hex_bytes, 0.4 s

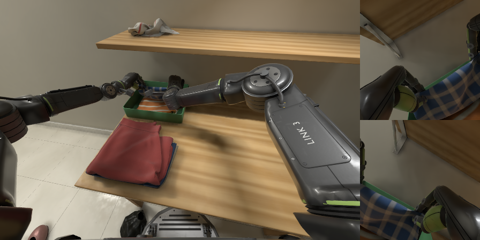R -40 354 590, -6 74 67, 12 -66 74, 0, tips 17 35 124, 22 50 125, 4 50 125, -13 47 122, -28 49 109. L -208 359 619, 35 74 57, -22 66 -72, 0, tips 15 -35 125, 21 -50 125, 4 -51 125, -12 -47 122, -28 -49 109. Base. Head 0 46. Camera 477, 0 72 69, 100 0 0

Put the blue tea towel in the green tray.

7FF7697FE89F7FC819FFF80080080080080080080080080080080080080080080080C8987FB752865852FFF800800800800800800800800800800800800800800800800800800800800
